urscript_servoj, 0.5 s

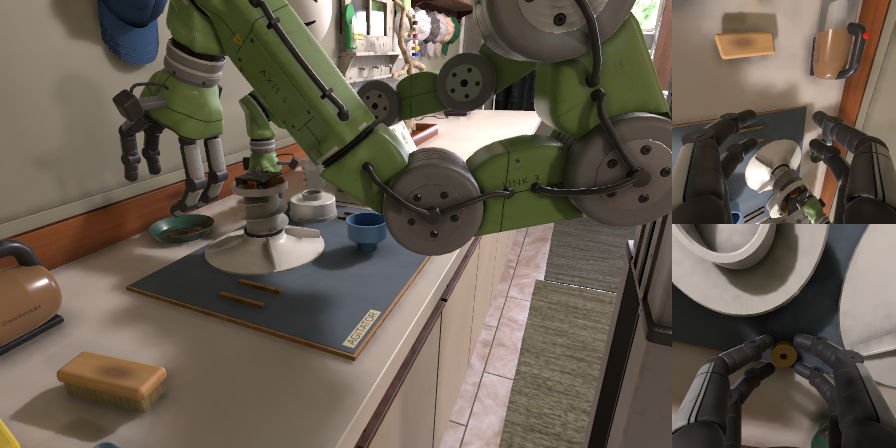R joints -1 55 9 30 142 116 38, 694 -183 941, 0 0 -100, -27 96 0, 22, tips 18 -19 146, 18 19 147, -18 19 146, -18 -19 146. L joints 17 -28 92 79 123 155 -77, 491 288 1153, 47 0 -88, 88 0 47, 62, tips 19 39 146, 18 -39 146, -18 -39 146, -18 39 147. Torso joints 760. Base. Camera 50 659 1299, 44 -82 -36, -89 -46 -3
servoj([-0.0232, 0.9635, 0.1524, 0.5272, 2.4704, 2.0161, 0.6545]) # right
rq_move(211) # right
set_thumb([0.018, -0.019, 0.146]) # right
set_index([0.018, 0.019, 0.147]) # right
set_middle([-0.018, 0.019, 0.146]) # right
set_ring([-0.018, -0.019, 0.146]) # right
servoj([0.3010, -0.4832, 1.6003, 1.3728, 2.1496, 2.6966, -1.3453]) # left
rq_move(130) # left
set_thumb([0.019, 0.039, 0.146]) # left
set_index([0.018, -0.039, 0.146]) # left
set_middle([-0.018, -0.039, 0.146]) # left
set_ring([-0.018, 0.039, 0.147]) # left
set_torso([0.760])
set_base([0.000, 0.000, 0.0000])

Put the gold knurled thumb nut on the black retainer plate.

servoj([-0.0226, 0.9604, 0.1512, 0.5299, 2.4722, 2.0125, 0.6561]) # right
rq_move(231) # right
set_thumb([0.018, -0.014, 0.146]) # right
set_index([0.018, 0.013, 0.147]) # right
set_middle([-0.018, 0.014, 0.146]) # right
set_ring([-0.018, -0.015, 0.146]) # right
servoj([0.3009, -0.4833, 1.6011, 1.3711, 2.1497, 2.6965, -1.3452]) # left
set_index([0.018, -0.040, 0.147]) # left
set_base([0.000, 0.000, 0.0003])
